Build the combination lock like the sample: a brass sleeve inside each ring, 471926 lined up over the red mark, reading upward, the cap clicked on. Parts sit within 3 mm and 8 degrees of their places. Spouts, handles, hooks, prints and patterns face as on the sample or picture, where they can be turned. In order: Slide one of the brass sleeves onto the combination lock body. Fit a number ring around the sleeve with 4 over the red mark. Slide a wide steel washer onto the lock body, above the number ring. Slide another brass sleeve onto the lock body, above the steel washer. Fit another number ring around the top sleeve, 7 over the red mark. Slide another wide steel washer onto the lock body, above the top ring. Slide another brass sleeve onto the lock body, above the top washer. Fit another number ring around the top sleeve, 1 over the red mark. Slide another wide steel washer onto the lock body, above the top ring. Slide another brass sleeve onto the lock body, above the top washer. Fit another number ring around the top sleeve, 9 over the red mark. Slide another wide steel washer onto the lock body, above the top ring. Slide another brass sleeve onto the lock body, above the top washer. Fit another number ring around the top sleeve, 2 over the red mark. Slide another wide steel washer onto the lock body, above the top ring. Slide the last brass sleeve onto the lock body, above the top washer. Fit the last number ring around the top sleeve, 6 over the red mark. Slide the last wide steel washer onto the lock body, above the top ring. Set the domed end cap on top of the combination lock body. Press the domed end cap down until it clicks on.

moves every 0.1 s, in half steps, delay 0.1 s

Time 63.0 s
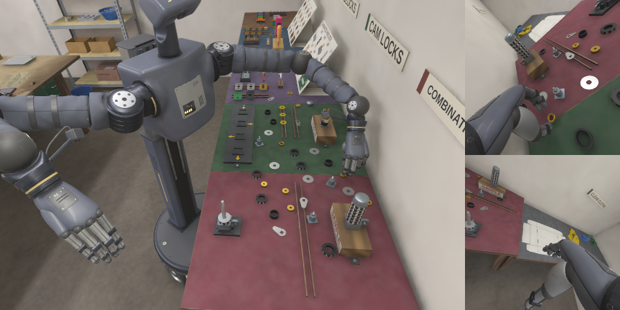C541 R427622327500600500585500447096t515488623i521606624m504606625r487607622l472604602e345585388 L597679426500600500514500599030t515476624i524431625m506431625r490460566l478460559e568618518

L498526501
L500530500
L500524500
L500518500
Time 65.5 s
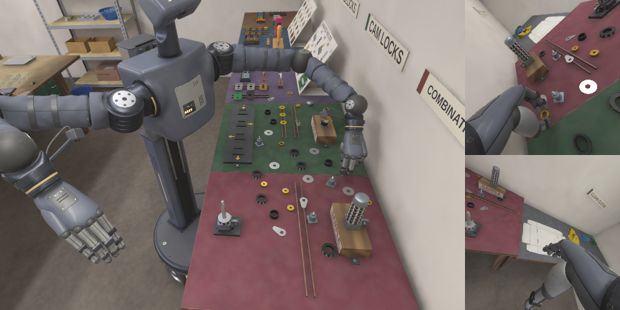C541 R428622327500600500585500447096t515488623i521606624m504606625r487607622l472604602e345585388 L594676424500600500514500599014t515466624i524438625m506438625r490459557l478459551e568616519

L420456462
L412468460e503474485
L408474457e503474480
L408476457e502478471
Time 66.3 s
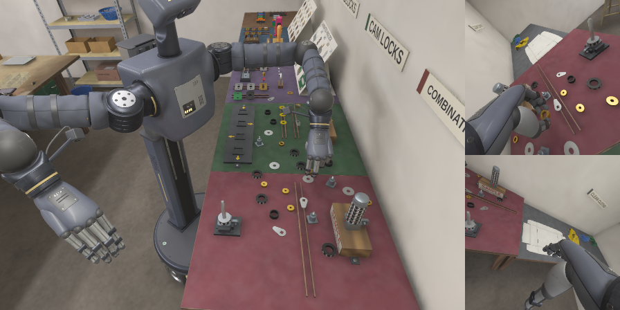C541 R427622327500600500585500447096t515488623i521606624m504606625r487607622l472604602e345585388 L556661407500600500514500599014t516466624i524438625m506438625r490458556l478458551e569606509

L409476459
L409476459e490476437
L410476456e487472434
L410478456
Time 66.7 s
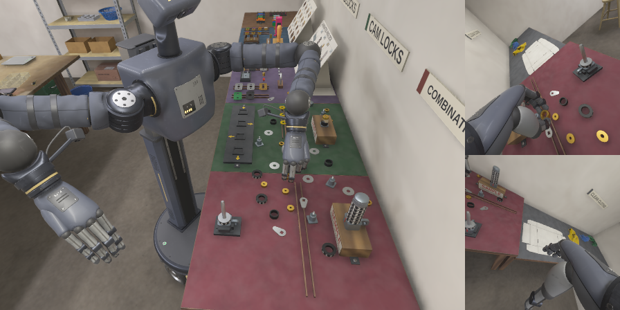C541 R428622327500600500585500447096t515488623i521606624m504606625r487607622l472604602e345585388 L536656397500600500514500599013t516466624i524438625m506438625r490458556l478458551e568601496

L409476459
L409476459
L411476458
L411476458e460478424
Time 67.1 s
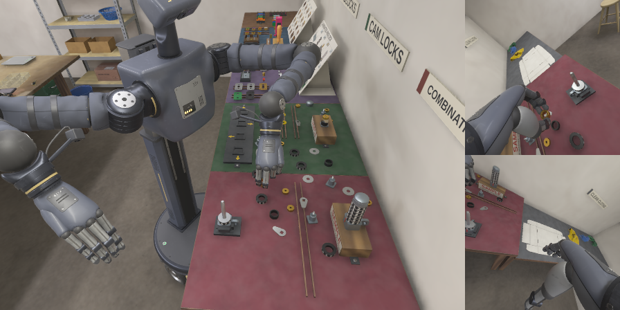C541 R427622327500600500585500447096t515488623i521606624m504606625r487607622l472604602e345585388 L515651388500600500514500599013t516466624i524438625m506438625r490458556l478458551e562597480

L413478459e455474427
L421480464t500492498m501504499r500499500
L433482470
L452486479
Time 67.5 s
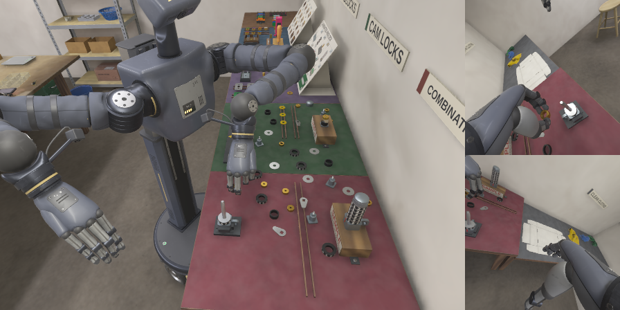C541 R427623327500600500585500447096t515488623i521606624m504606625r487607622l472604602e345585388 L496646379500600501514499599014t515467624i524438625m506438625r490458556l478458551e553592464

L467490486
L482494492
L494498497
hold
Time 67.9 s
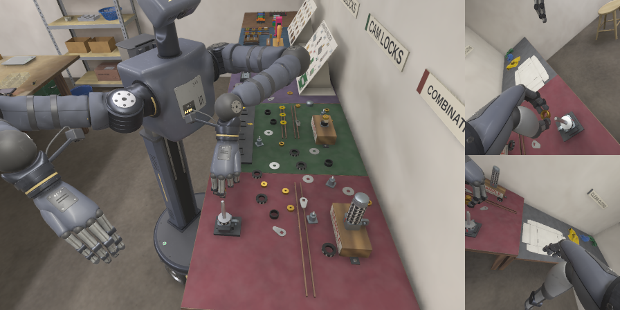C541 R427622327500600500585500447096t515488623i521606624m504606625r487607622l472604602e345585388 L488644375500600500514500599014t515467624i524438625m507438625r490457556l478458551e548591457

L500500500
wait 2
L499516503
L499532503
L499538503
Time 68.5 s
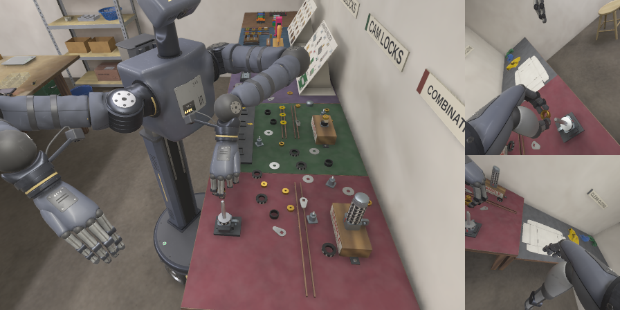C541 R427622327500600500585500447096t515488623i521606624m504606625r487607622l472604602e345585388 L488645375500600500514500599014t515467624i524438625m507438625r490457556l478458551e548592457

L499538503
L501532502
L500520500499498498500
L500514500
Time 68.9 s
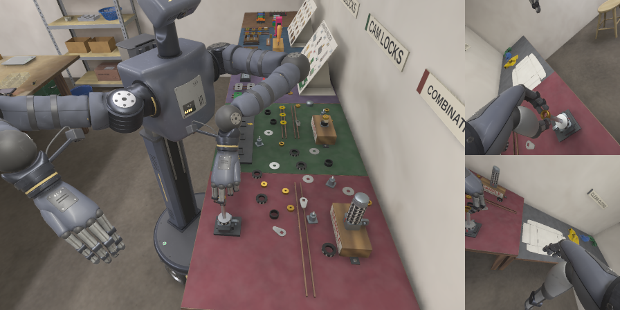C541 R427622327500600500585500447096t515488623i521606624m504606625r487607622l472604602e345585388 L488653375500600500514500599014t515467624i524438625m507438625r490457556l478458551e548597457

L500512500500500500500
L500514500
L500518500e499502498
L500530500
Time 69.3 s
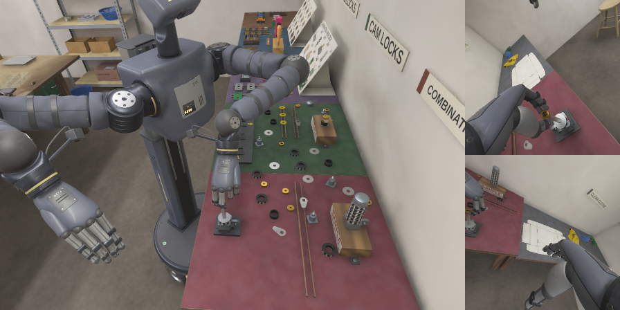C541 R427622327500600500585500447096t515488623i521606624m504606625r487607622l472604602e345585388 L488656375500600500513500599014t515467624i524438625m507438625r490457556l478458551e548598456

L500542500
L501550502
L500550500
L500546500
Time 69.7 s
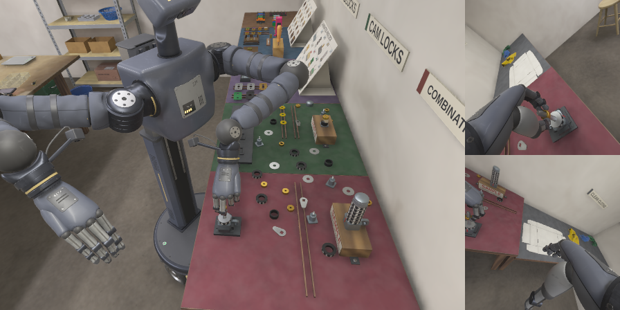C541 R427622327500600500585500447096t515488623i521606624m504606625r487607622l472604602e345585388 L488665375500600500513500599014t515467624i524438625m507438625r490457556l478458551e548603455

L501538502
L501524502
L500512500
Lt501491497
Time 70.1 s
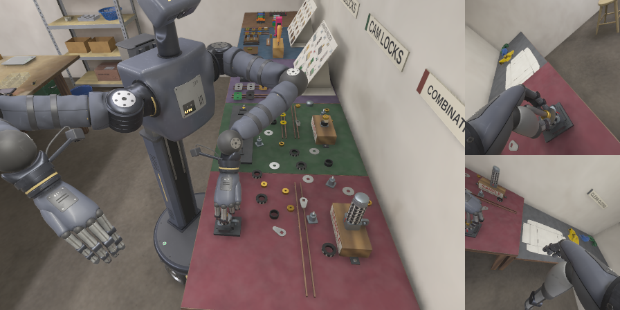C541 R427622327500600500585500447096t515488623i521606624m504606625r487607622l472604602e345585388 L488673375500600500513500599014t515467624i524438625m507438625r490457556l478458551e548608455

hold
hold
L500498500t501496499i499502499m500502499
L500496500t500500501i500501500m500501500
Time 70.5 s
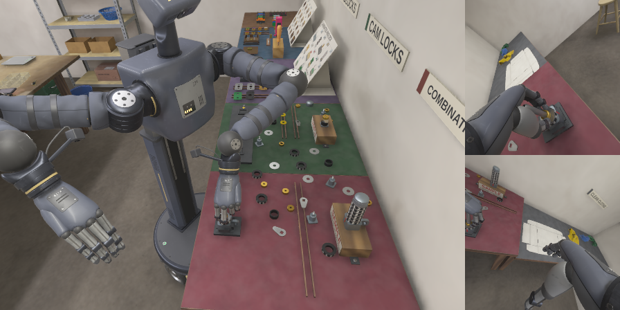C541 R427622327500600500585500447096t515488623i521606624m504606625r487607622l472604602e345585388 L488674375500600500513500599014t515467624i524438625m507438625r490457556l478458551e548609455

L500492500t500502500i500499500m500499500
L500488500t500502500i500497500m500497500
Re502500499 L501474502t500503500i500496500m500496500e501478502
L501458502t500508500i500492500m500492500r500501502l500501501e501468502
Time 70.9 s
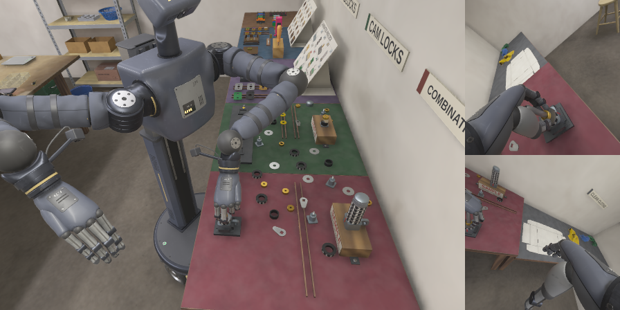C541 R427622327500600500585500447096t515488623i521606624m504606625r487607622l472604602e345585388 L488672375500600500513500599018t515469624i524436625m507436625r490457556l478458551e548608455

L500438500t500515500i500487500m500487500r500501504l501503503e503460505
L501422502i500489500m500489500l500501504e501450506
L514416513500502500500i500493500r500501506l500501503
L529426527500504500500l501501505
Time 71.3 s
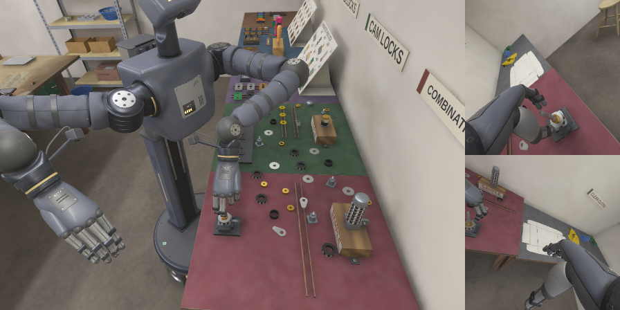C541 R427622327500600500585500447096t515488623i521606624m504606625r487607622l472604602e345585388 L488659375500600500513500599043t515482624i524424625m507424625r490458559l478460554e548599456

L554462548500508500500r500501505
L571498563500510500500r500500502l501500504
L579522568501510502500r500500502
L579530568503510501500e546516591
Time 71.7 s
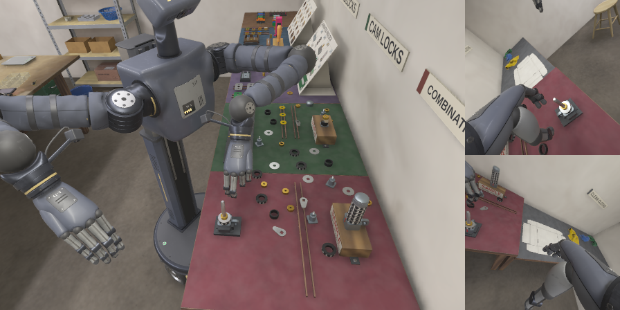C541 R427622327500600500585500447096t515488623i521606624m504606625r487607622l472604602e345585388 L499650385500600499519501598048t515485624i524422625m507422625r490460565l479461559e557595469

L576532568502510499500e538514593
L574532569500512500500e533522598
L574532569501512502500e526524597
L577532569500510500500
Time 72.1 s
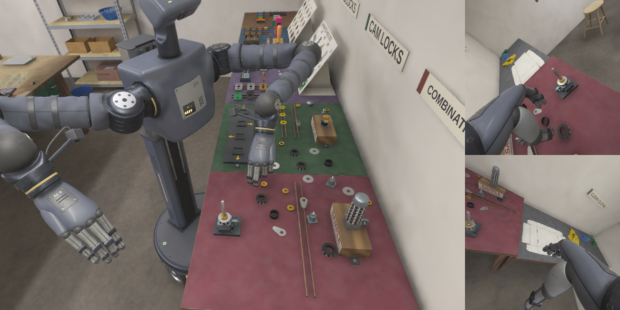C541 R427622327500600500585500447096t515488623i521606624m504606625r487607622l472604602e345585388 L516657400500600500527500596048t515485624i524422625m507422625r490459566l479461560e566600491

L577534569502510499500
L576532568502510499500
L575532566500510500500
L575532566500510500500
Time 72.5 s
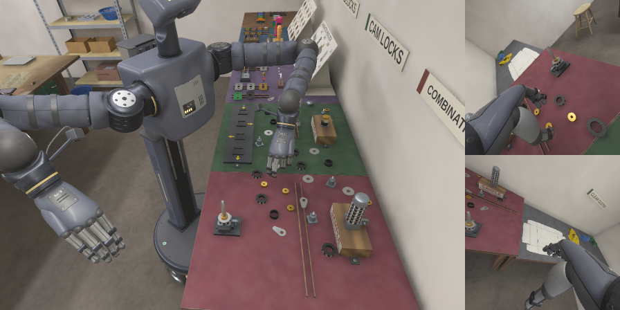C541 R428622327500600500585500447096t515488623i521606624m504606625r487607622l472604602e345584388 L533664415500600500534500594048t515485624i524422625m507422625r490459566l479461560e569605512

L578532567500512500500e489518572
L576532568502512499500e487512564
L569530563502510499500e486514558
L561528553500508500500e487514543
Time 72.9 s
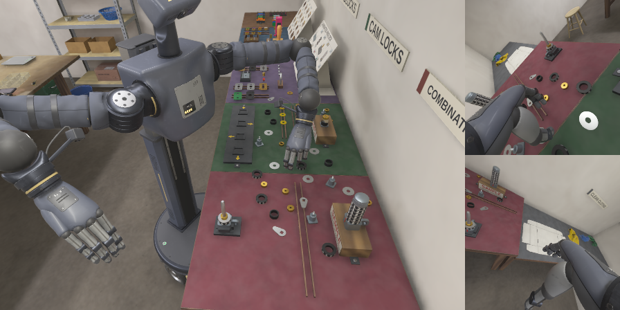C541 R428622327500600500585500447096t515488623i521606624m504606625r487607622l472604602e345585388 L550672430500600500541500591048t515485624i524422625m507422625r490459566l479461560e567609529

L546528538500508500500
L531526527
L517520514
L507512505
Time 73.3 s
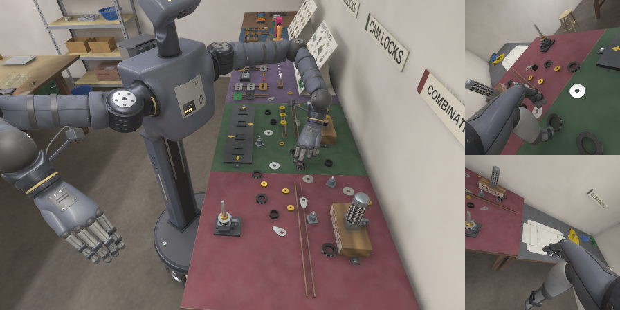C541 R428622327500600500585500447096t515488623i521606624m504606625r487607622l472604602e345584388 L560678440499600500546501589048t515485624i524422625m507422625r490459566l479461560e564612536

hold
hold
hold
L501514502
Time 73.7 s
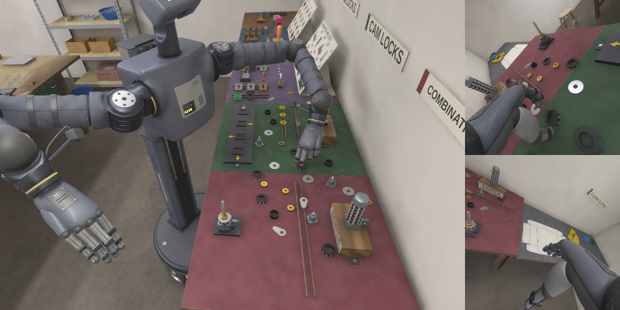C541 R427622327500600500585500447096t515488623i521606624m504606625r487607622l472604602e345584388 L561679441500600500546500589048t515485624i524422625m507422625r490459566l479461560e564613537

L501526502
L498528501
L500524500
L500518500
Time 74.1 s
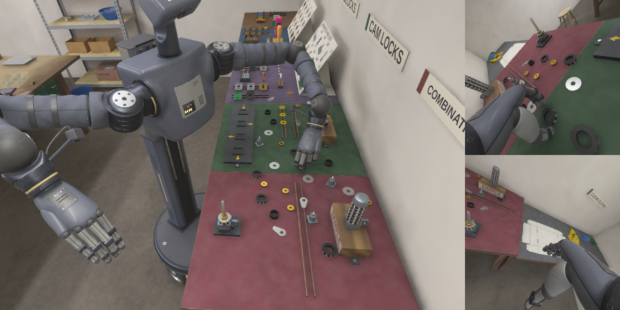C541 R428622327500600500585500447096t515488623i521606624m504606625r487607622l472604602e345584388 L561684441500600500546500589048t515485624i524422625m507422625r490459566l479461560e564615536

L500514500
hold
L500502500
hold
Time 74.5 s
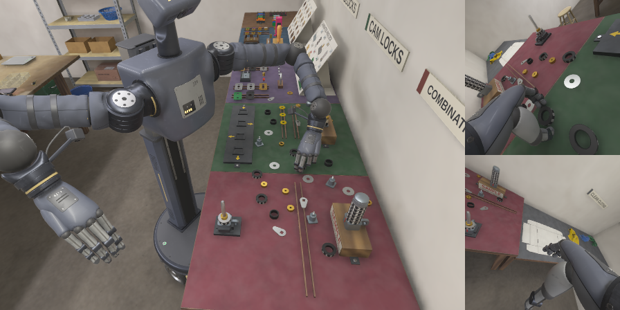C541 R427622327500600500585500447096t515488623i521606624m504606625r487607622l472604602e345584388 L561687441500600500546500589048t515485624i524422625m507422625r490459566l479461560e564616536

hold
Lt500491500i500508500m500508500
Lt500498500i500501500m500501500
Lt500493499i499503499m500503499r500500498l500500499
Lt501488498i499505499m499505499r500500497l500500497
Lt501486497i499508499m499507498r500500497l501500497
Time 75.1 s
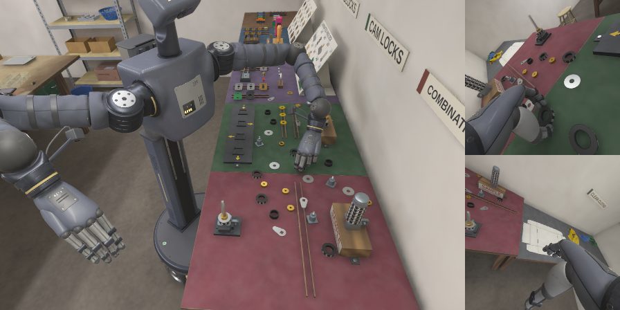C541 R427622327500600500585500447096t515488623i521606624m504606625r487607622l472604602e345584388 L561687441500600500546500589038t515479624i523426625m507426625r490459565l479461559e564616536

Lr500500497
Lt500489498i500507499m500506499r500500497l501499498
Lt500490498r500500497l500500498
Lr500500497l500500498
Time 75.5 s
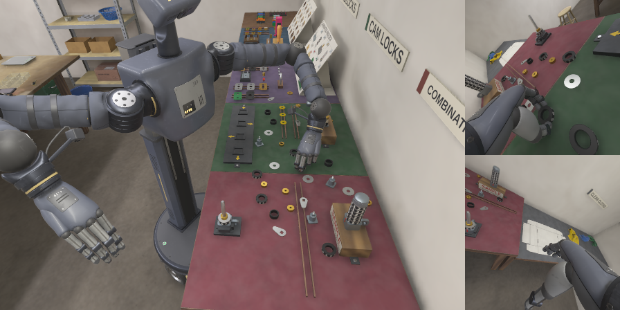C541 R427622327500600500585500447096t515488623i521606624m504606625r487607622l472604602e345584388 L561687441500600500546500589032t515475623i524428625m506429624r490459561l479460556e564616536

Lt501488498i499507499m500506499r500499497l500500498
hold
L501496502r500499497l500499498
L501490502
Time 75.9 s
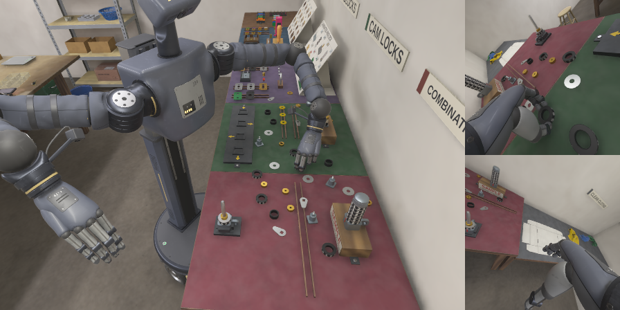C541 R427622327500600500585500447096t515488623i521606624m504606625r487607622l472604602e345584388 L561687441500600500546500589031t515475624i524429625m506429625r490459558l479460553e564616536

L497480499
L495468496r500499499l500499499
L485460485
L465458469e508478482
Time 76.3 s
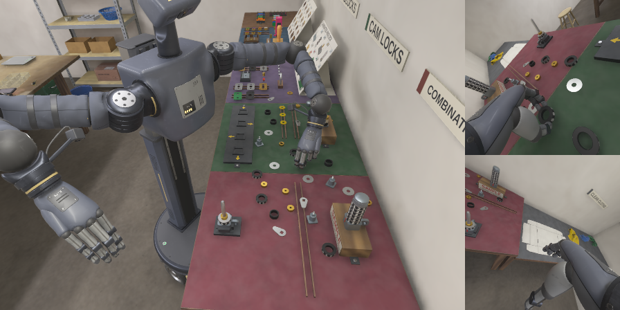C541 R428622327500600500585500447096t515488623i521606624m504606625r487607622l472604602e345584388 L561681440500600500546500589031t515475624i524429625m506429625r490458556l478459552e564615536

L446460452500498500500e513478461
L433462441e515478448
L429464437500498500500
L428466435500496500500
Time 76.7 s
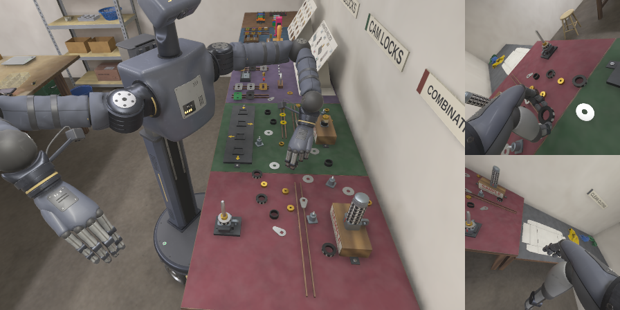C541 R427622327500600500585500447096t515488623i521606624m504606625r487607622l472604602e345585388 L548673429500600500545500589031t515475624i524429625m506429625r490458556l478459551e567610529

L428464435
L428464435500498500500
L428466435500496500500e501472415
Re500498500 L428466435e497470415
